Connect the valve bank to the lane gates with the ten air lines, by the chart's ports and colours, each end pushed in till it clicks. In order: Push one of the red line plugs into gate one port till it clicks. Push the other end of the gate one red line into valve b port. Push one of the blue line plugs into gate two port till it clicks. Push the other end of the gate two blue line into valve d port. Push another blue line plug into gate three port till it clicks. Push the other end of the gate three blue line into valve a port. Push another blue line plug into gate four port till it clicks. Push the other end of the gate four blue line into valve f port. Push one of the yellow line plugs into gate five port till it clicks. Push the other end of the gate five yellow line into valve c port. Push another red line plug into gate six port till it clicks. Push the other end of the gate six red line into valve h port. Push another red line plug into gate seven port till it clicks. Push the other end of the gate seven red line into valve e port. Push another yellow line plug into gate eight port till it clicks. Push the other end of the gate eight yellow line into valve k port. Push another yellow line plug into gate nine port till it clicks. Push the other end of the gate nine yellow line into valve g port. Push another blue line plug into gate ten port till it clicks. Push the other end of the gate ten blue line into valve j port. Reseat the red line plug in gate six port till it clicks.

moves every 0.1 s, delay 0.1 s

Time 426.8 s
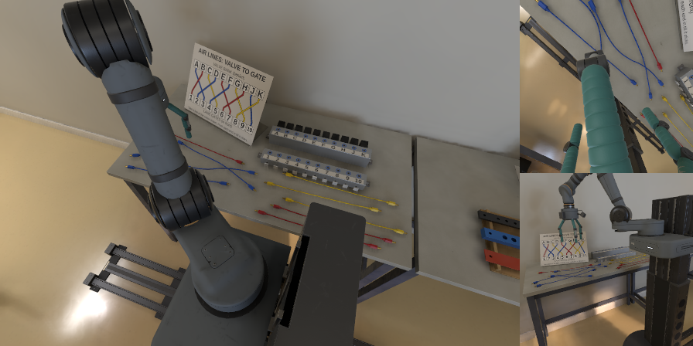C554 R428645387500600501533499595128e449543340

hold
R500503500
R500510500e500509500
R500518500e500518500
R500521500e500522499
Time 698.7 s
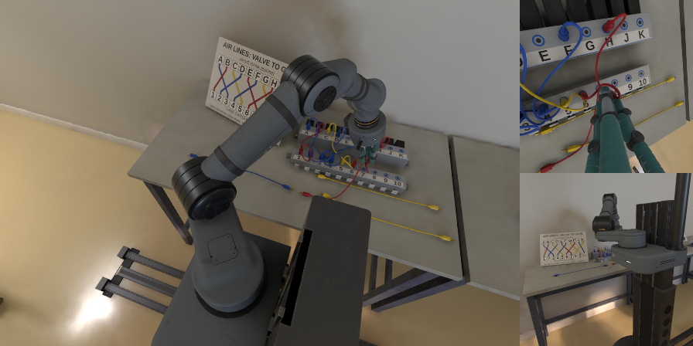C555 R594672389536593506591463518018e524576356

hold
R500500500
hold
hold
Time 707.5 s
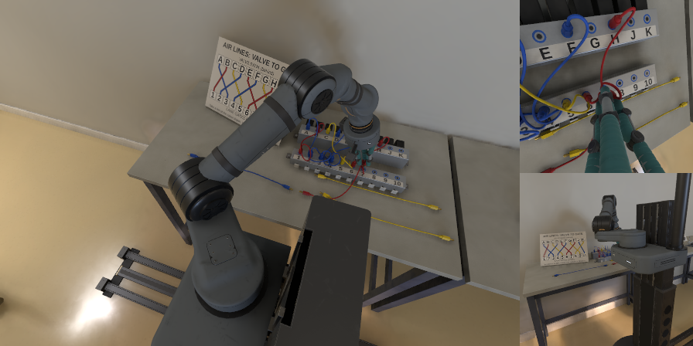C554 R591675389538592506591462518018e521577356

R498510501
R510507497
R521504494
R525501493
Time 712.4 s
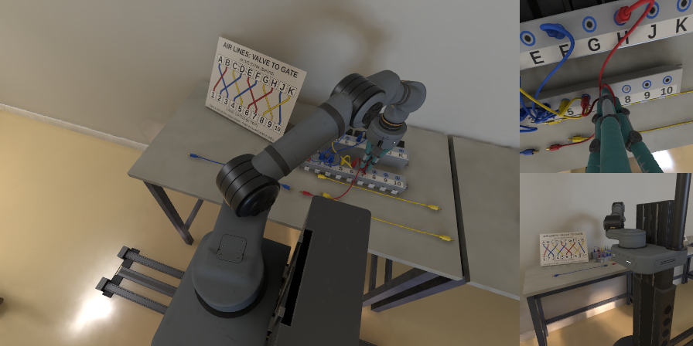C554 R597681389501600500598500520012e551587360

R500512500
R500513500
R500512500
R500511500
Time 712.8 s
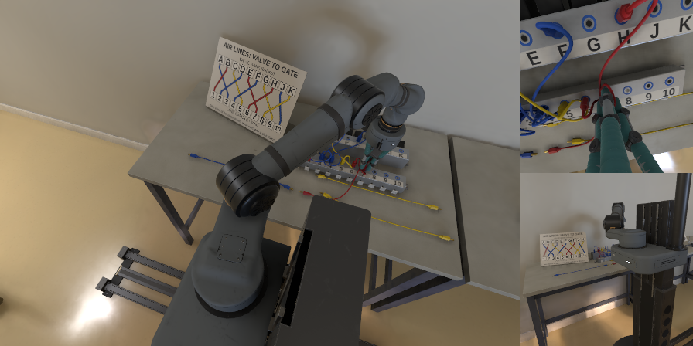C554 R598682390501600500598500520012e551588360

R500510500
R500506500
R500501500
R500499500
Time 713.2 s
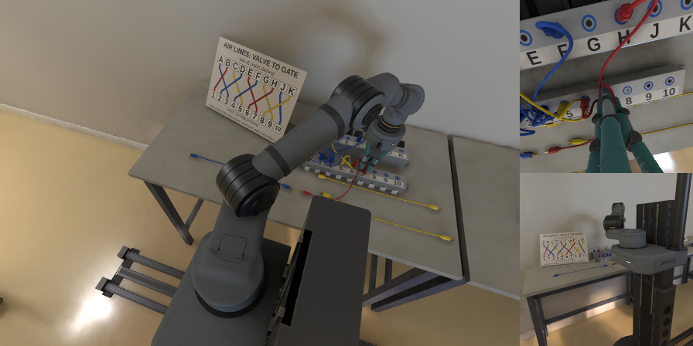C554 R597682389500600500598500520012e551587360

R500498500
hold
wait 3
R500496500
hold
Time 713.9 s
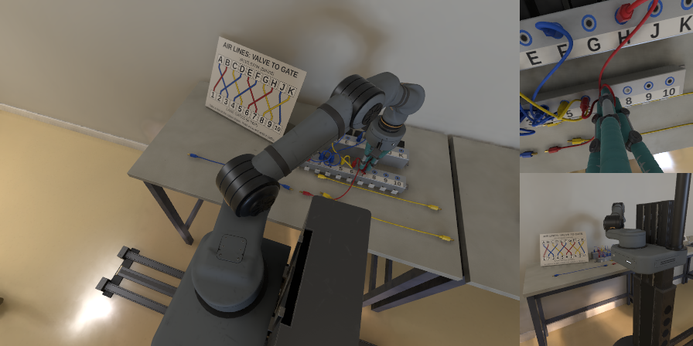C555 R597682389500600499598500520012e551587360

hold
R500496500500500500515
hold
hold
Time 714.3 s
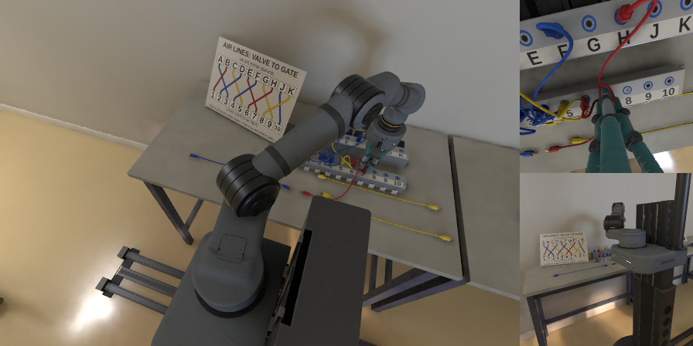C554 R597681389500600499598500520018e551587360

R499501499500500500500
hold
hold
R500495500500500500503
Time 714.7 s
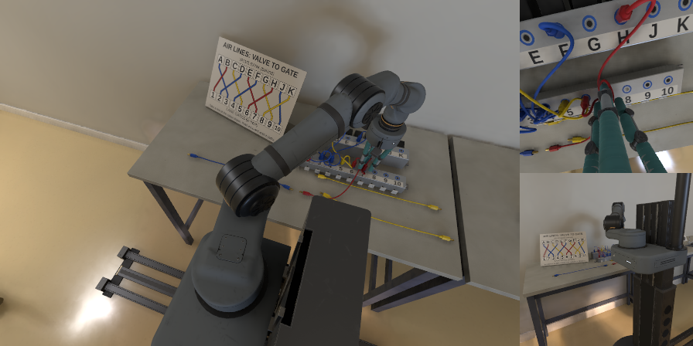C554 R597681389500600499598500520027e551587360

R500483500
R500471500
R500462500
R500460500
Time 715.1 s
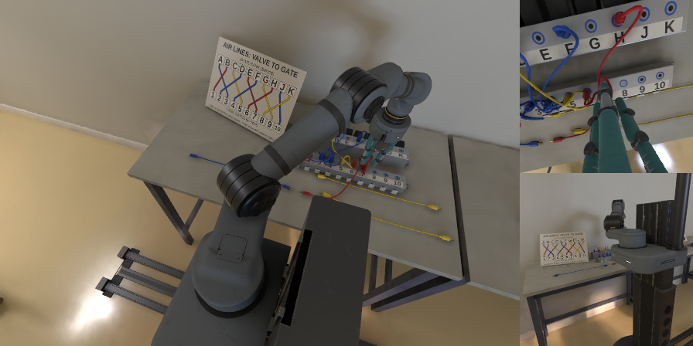C555 R597669389501600500598499520030e549580358

R500463501
R500472500
R500486500
hold
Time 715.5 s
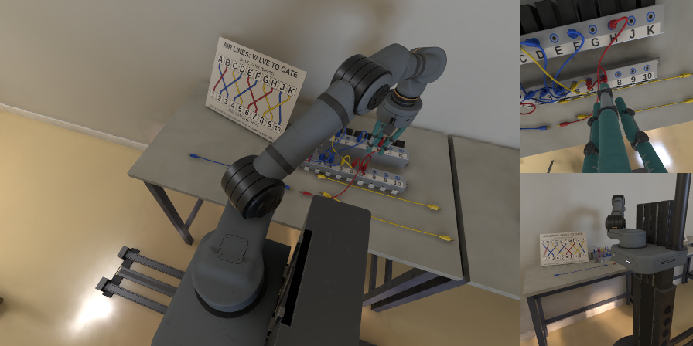C554 R597657389501600500598499520030e549574357

hold
hold
hold
hold
R500502500
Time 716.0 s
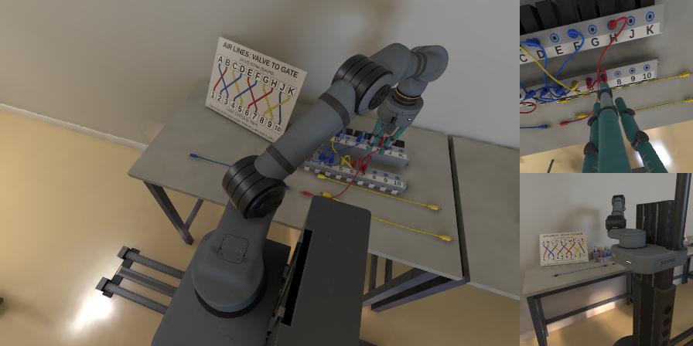C554 R597657389500600499598500520030e549575357

hold
hold
hold
B497500500
B488500500
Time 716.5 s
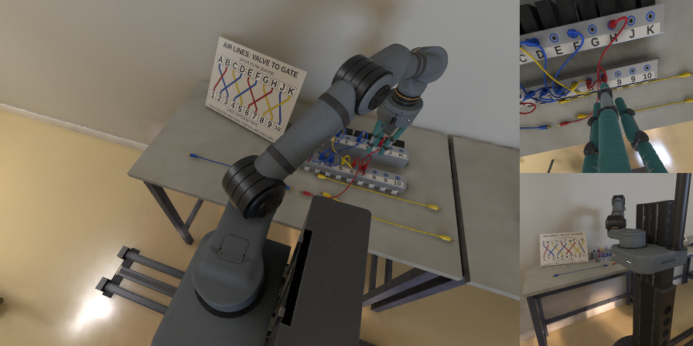C555 R597658389500600499598500520030e549575357

B475500500
R503501499 B463500500
B452500500
B445500500
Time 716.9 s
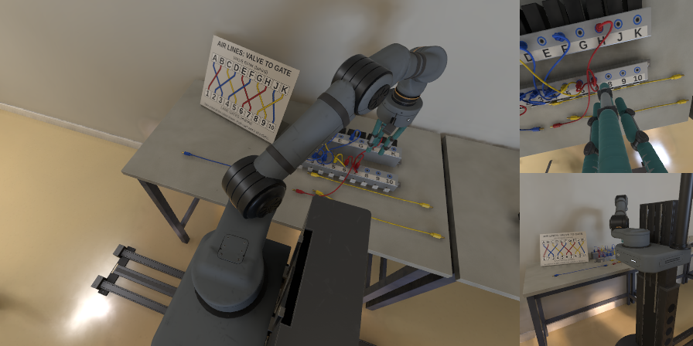C555 R597658389501600499598499520030e552575356

B440500500
B439500500
B441500500
B445501500
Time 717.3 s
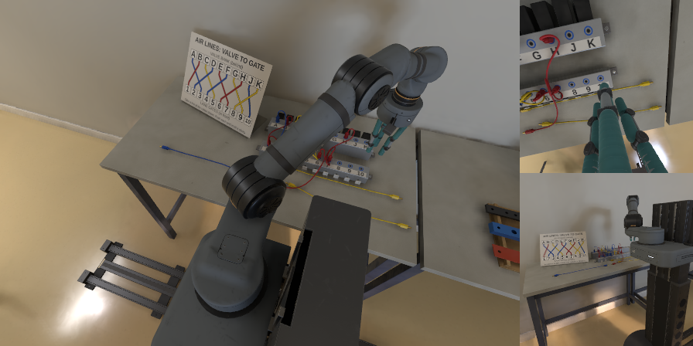C554 R597658389500600499598500520030e552575356

B452501501
B463499501
B476500500
B488501500
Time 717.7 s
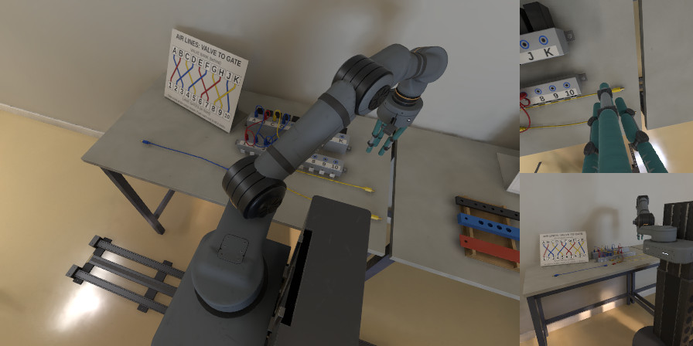C554 R597658389500600500598500520030e549575357

hold
hold
hold
hold
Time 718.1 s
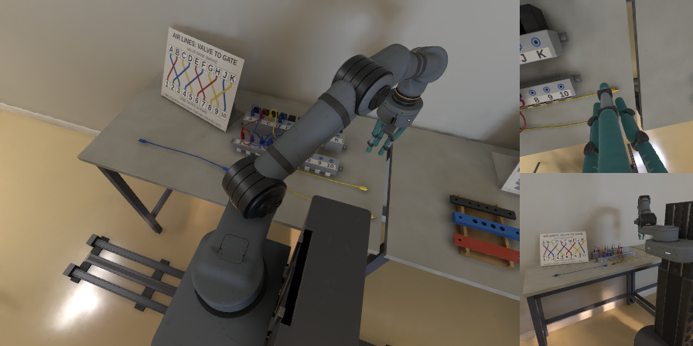C555 R597658389500600499598500520030e549575357

hold
hold
hold
R491500500500503507500
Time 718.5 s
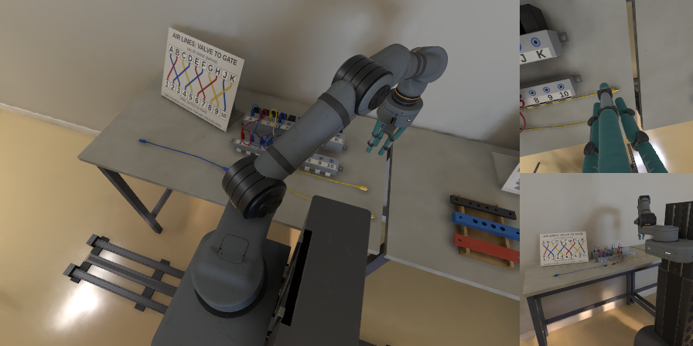C554 R597658389500600499598500520030e549575357

R482501498501506515500
R474502496502507518500
R465503496502507518500
R455504496501507518500
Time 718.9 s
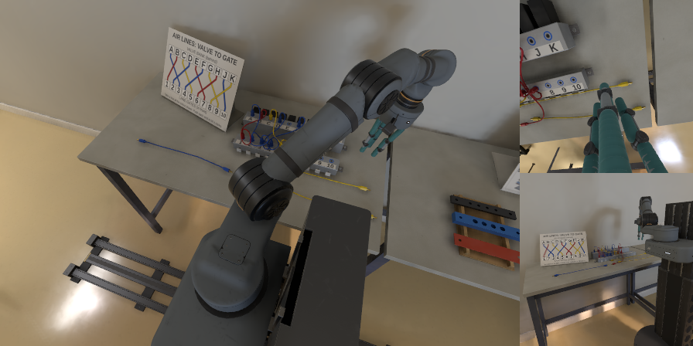C554 R587659388480598502597520512030e554577355

R450506495501507517500
R447507495501506517500
R446508494501506517500
R446509494501506516500
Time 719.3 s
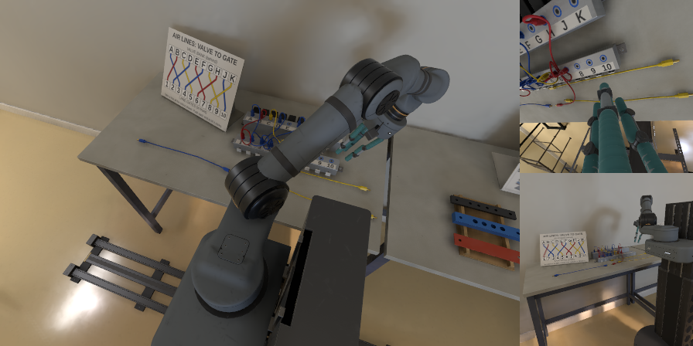C554 R566662386456590507590544503030e550574353

R446510494500506515500
R446511495500505515500
R447512495501505515500
R448513494501506515500
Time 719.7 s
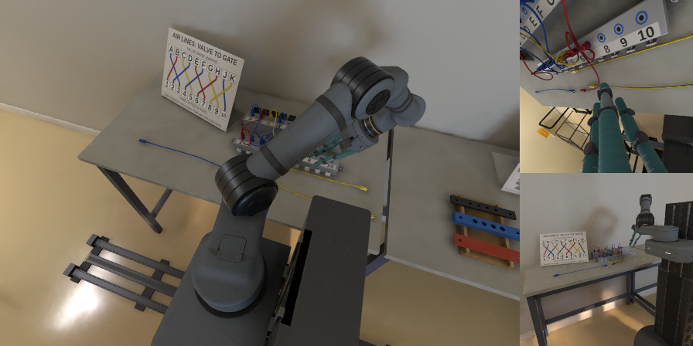C555 R542666384438577513578563497030e546574352

R448515494500506515500
R449517495501506516500
R451519496501506517500
R456521497501506517500
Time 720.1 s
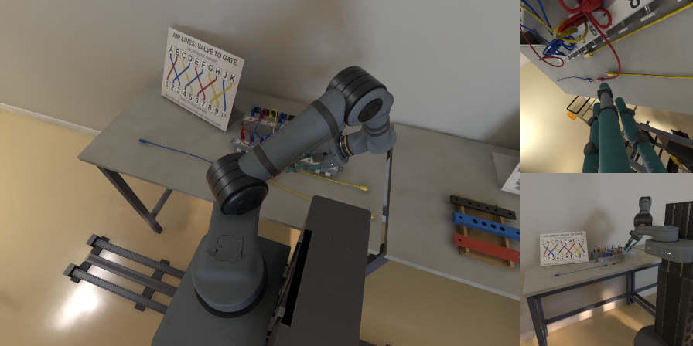C555 R519674382423560521560580491030e547582352

R462524498501507516500
R471526499501506514500
R478525500500504511500
R488515500500502505500
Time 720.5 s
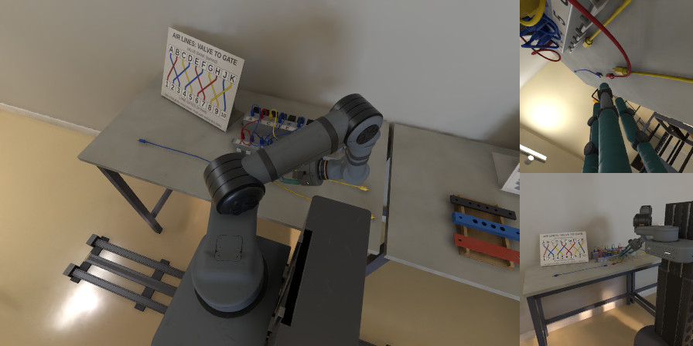C554 R503684382413540529538592488030e552601353

R496505500500501501500
hold
hold
R486504506499499499500
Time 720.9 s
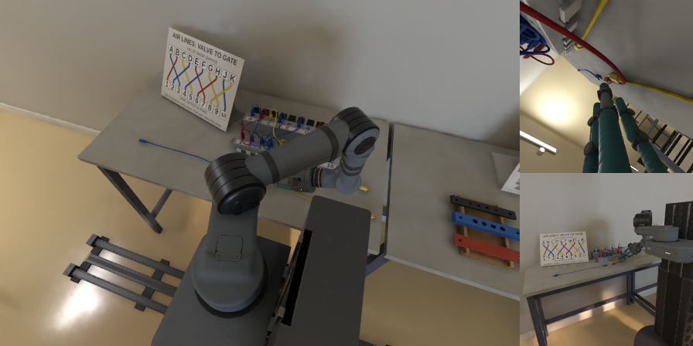C554 R501687382412537531535593488030e552603353

R471507511499498498500
R469510511
R478512508500500499496
R490511504
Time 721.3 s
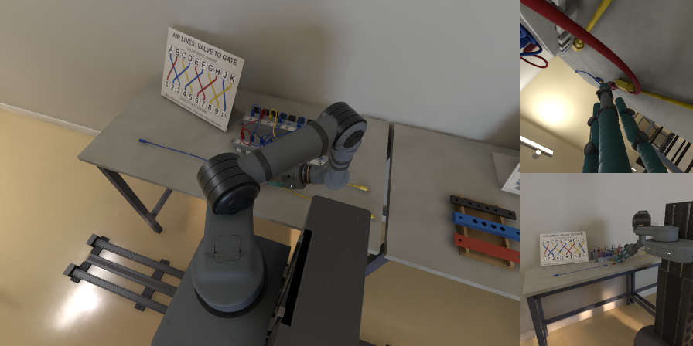C555 R491690385412539528537592488030e545605359

R499508501
R501505500
hold
R500505500499500498493
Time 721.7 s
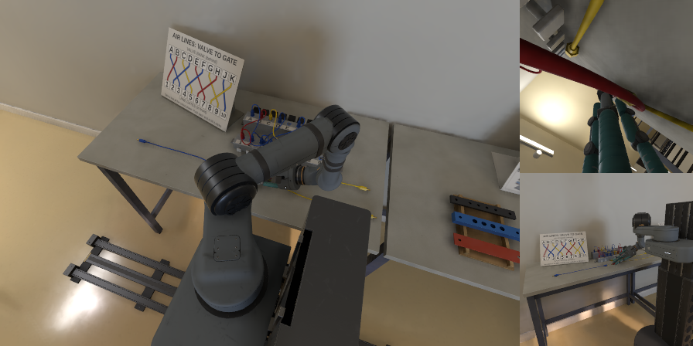C554 R489692387412538529536593488027e545607360

hold
hold
R500503499499499499479
hold
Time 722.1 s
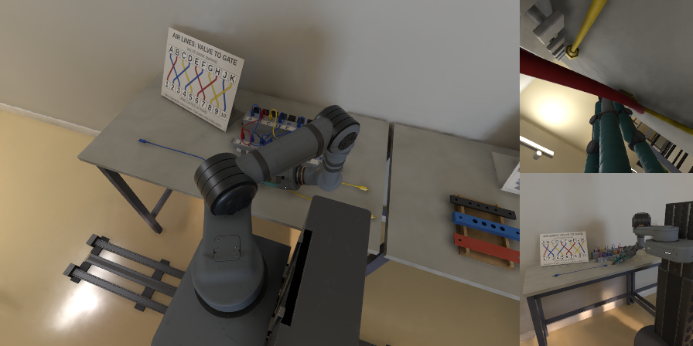C554 R489693387412538529536592488021e544607360

hold
hold
hold
hold
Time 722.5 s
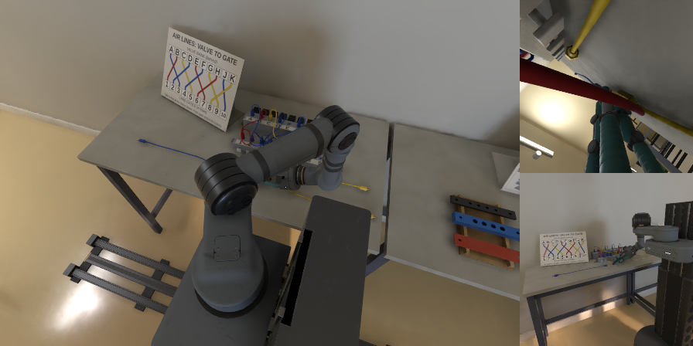C554 R489693387412538529536592488018e544607360

hold
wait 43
R499499499
R499494499
R500485499
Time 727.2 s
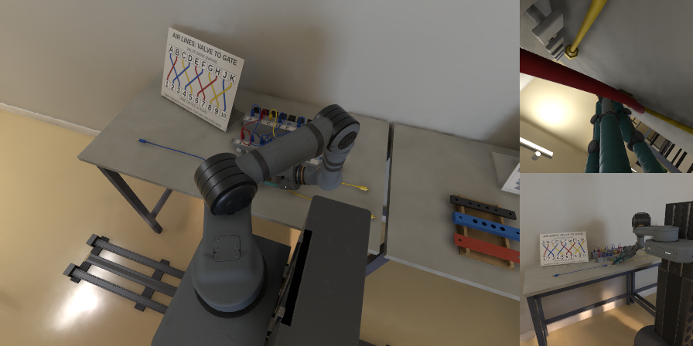C555 R489692386413539529537592488018e544605360

R500478500
R500480500
hold
hold
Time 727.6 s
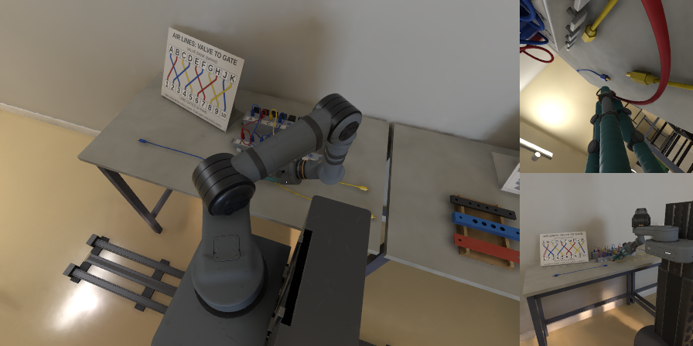C554 R489685386413540529538592487018e543598359

R500500500
hold
hold
R502485503500499494500
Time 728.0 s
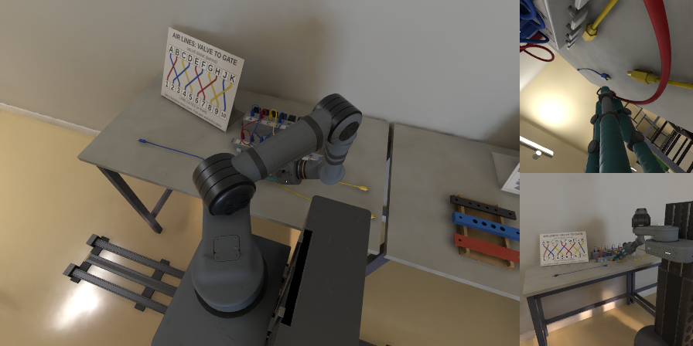C554 R489685386412539528537592488018e543599359

R504471507500497487500
R505469510500495483500
R507474513500495483500
R511478517499495483500
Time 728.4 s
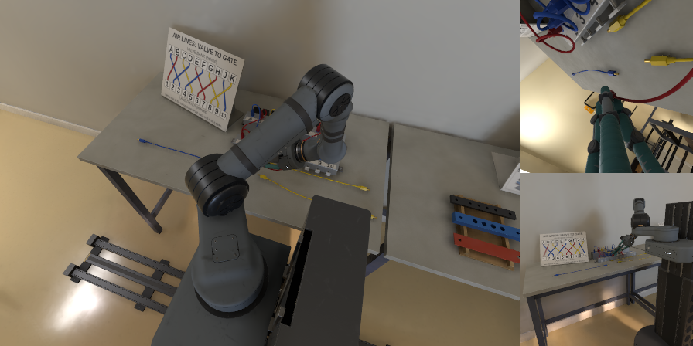C554 R492672391423559524559580490018e529576359

R513480520499495483500
R514482523500495482500
R516483524500495482500
R517485526499496482500
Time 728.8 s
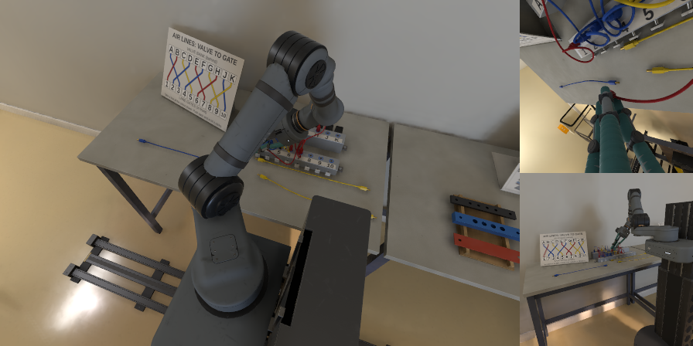C554 R498664400440578518579561494018e514563360

R519488527500496482500
R520490528500496481500
R520491529500496481500
R520493530500495481500
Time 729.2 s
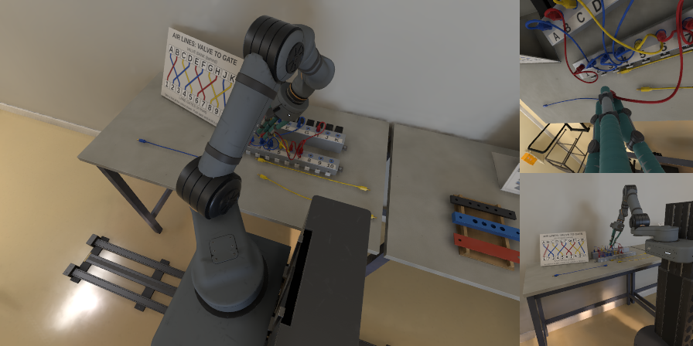C554 R507659413464592514593537499018e504559363

R521496530500495481500
R521498529500496482500
R520499528500496481500
R519502526500496481500
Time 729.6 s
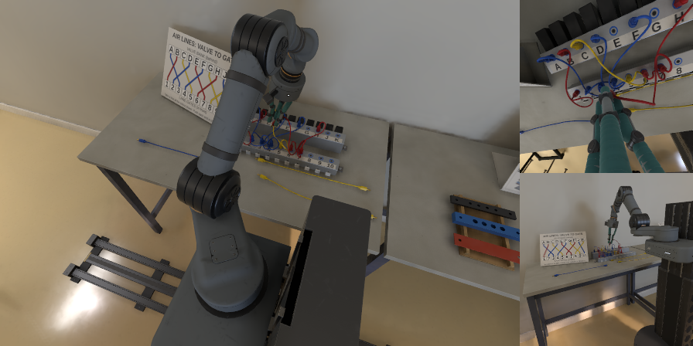C554 R516657426490599511599510506018e498562369

R518504525500495481500
R517507523500495481500
R515509521500495481500
R513511518500495481500
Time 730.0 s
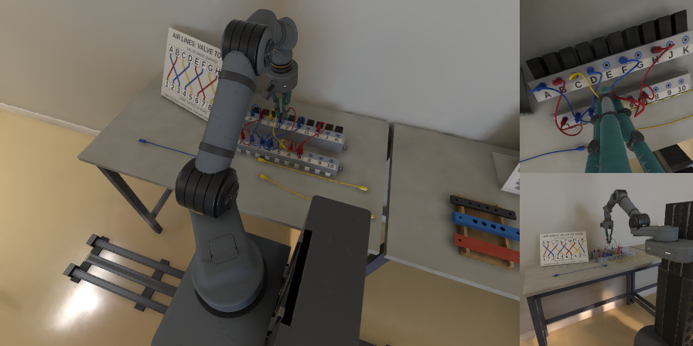C555 R524659436517598511598482513018e492568376

R512513515500496481500
R509518512500497486500
R507520508500498492500
R505514503
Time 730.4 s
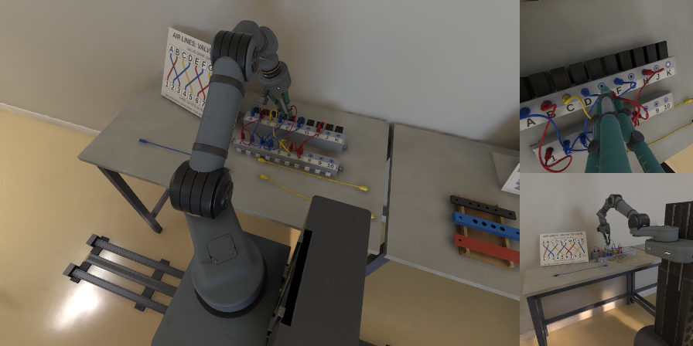C555 R528666442536593512591463517018e487575381

R502505500
hold
hold
hold
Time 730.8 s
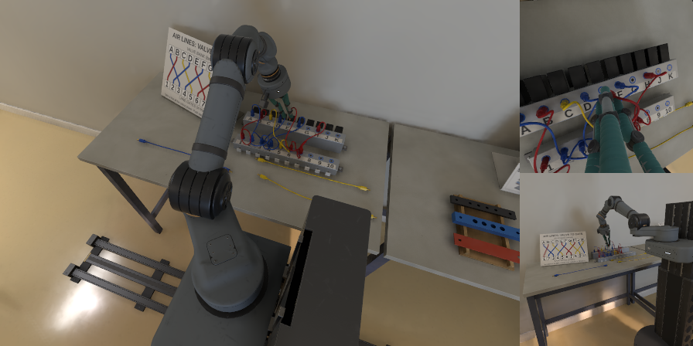C554 R528667442536593512591462517018e487576381

hold
hold
hold
R500508500499500499500
R500514501498500498500
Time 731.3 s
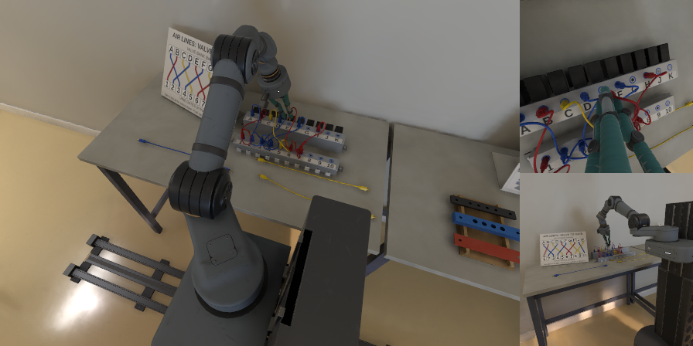C554 R528668442536593511591462518018e487577382

R500512502
R500508501
R500506499
R500506499
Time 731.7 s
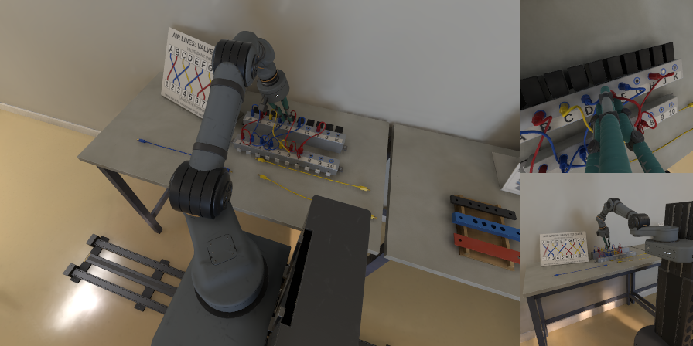C554 R528673443538592510590461518018e486580384

R500507500
R500508500
hold
hold
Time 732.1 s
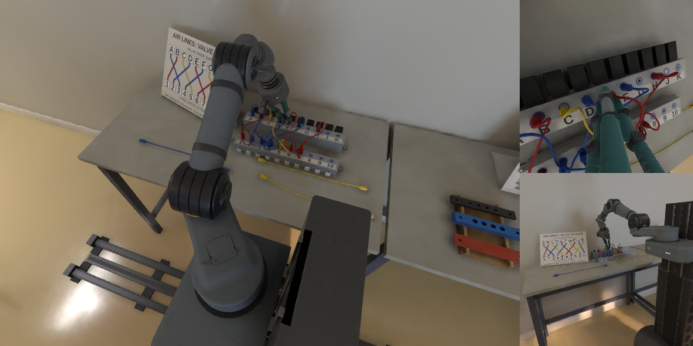C554 R528674443538592511590461518018e486581384

hold
R500503500499500502510
R501501500498500507504
R503499500496500513500
R505498501495500516500
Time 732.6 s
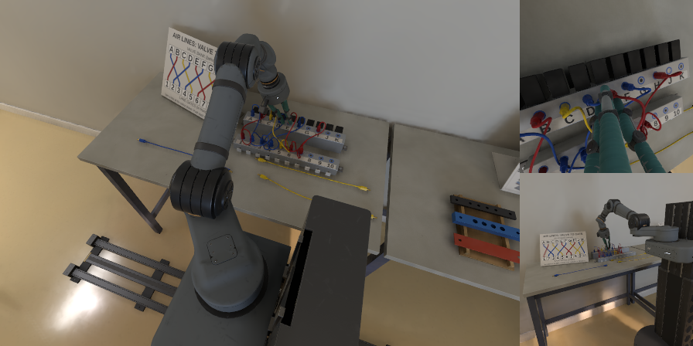C555 R529675442532594508593467519022e492581385

R506500502495500518500
R506501503496500518500
R506501503496500517500
R504501501498500511500
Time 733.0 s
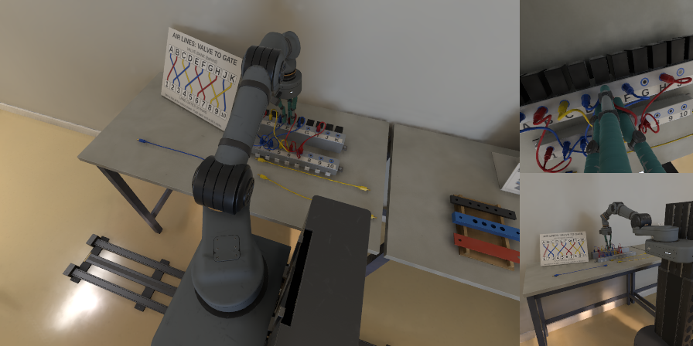C555 R531675443508600501598492520022e509590389

hold
hold
R499499500500500500479
hold
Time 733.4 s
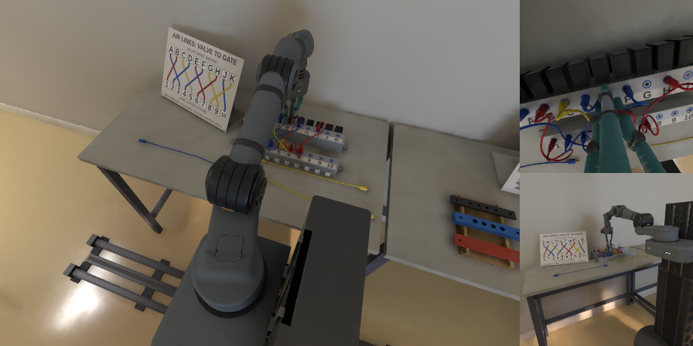C554 R532675443501600500598499520022e511591389

hold
hold
hold
hold
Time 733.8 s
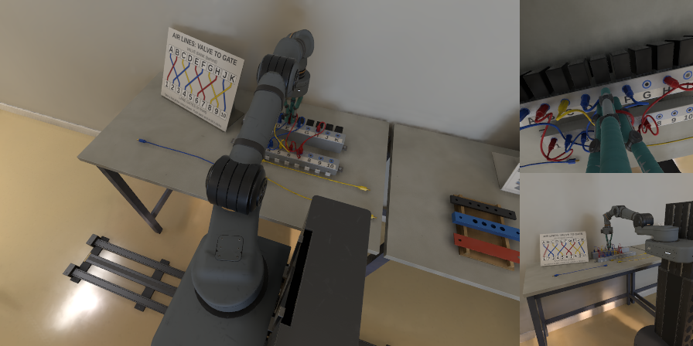C555 R532675443501600500598499520012e511591389

R500500500
R500503500
R500507500
R500511500
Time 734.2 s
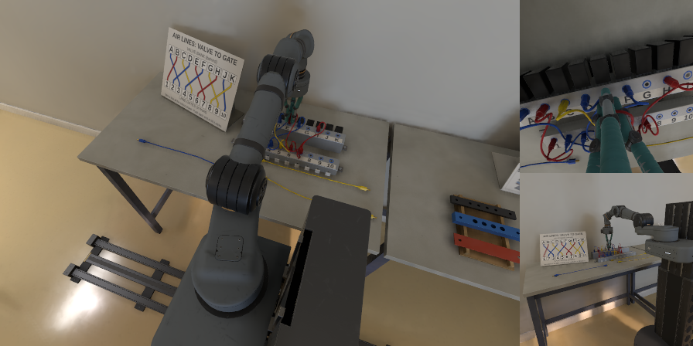C554 R532675443501600500598499520012e511592389

R500513500
R500514500
R500512500
R500512500
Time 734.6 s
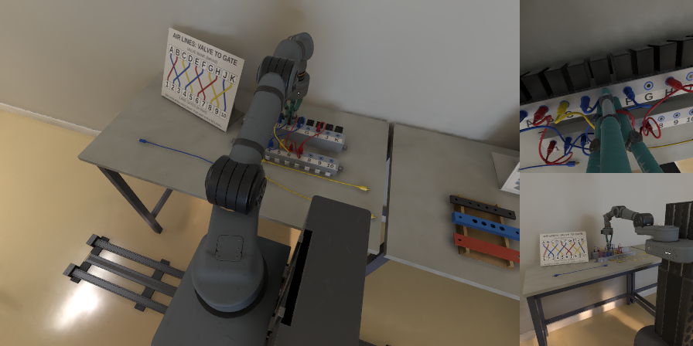C554 R532677444501600500598499520012e511592390

R500511500
R500507500
R500502500
R500500500
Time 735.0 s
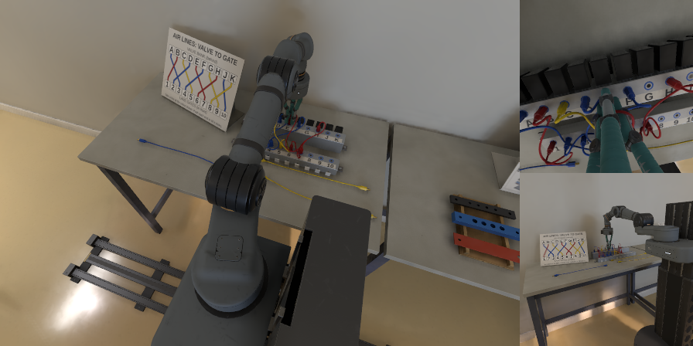C554 R532676443501600500598499520012e511592389

R500499500
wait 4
R500498500
hold
hold
R500498500500500500515
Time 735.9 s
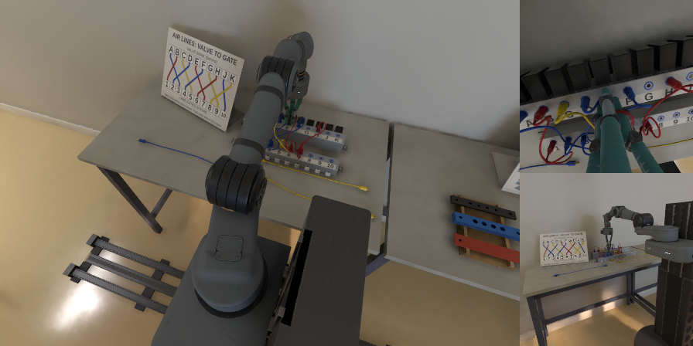C555 R531676443501600499598499520012e511592389

hold
hold
hold
hold
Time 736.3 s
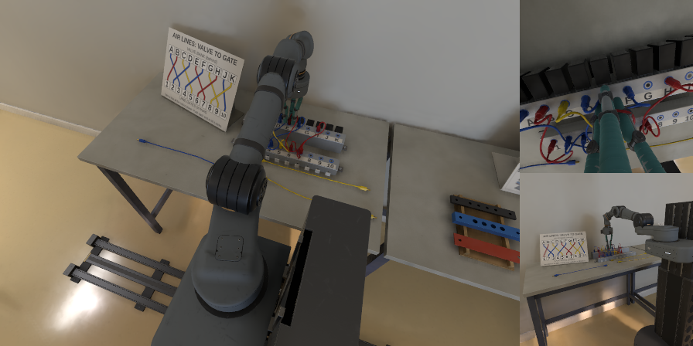C554 R531676443501600500598499520027e511592389

hold
R499491499500500500503
R499476498
R498464495500501502500
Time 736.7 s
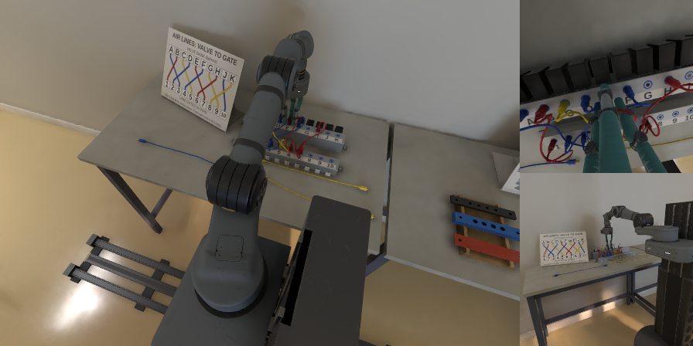C555 R531673443501600500598499520030e511589388

R498459489501502504500
R498466484501504508500
R497478480501506512500
R498489477501508515500
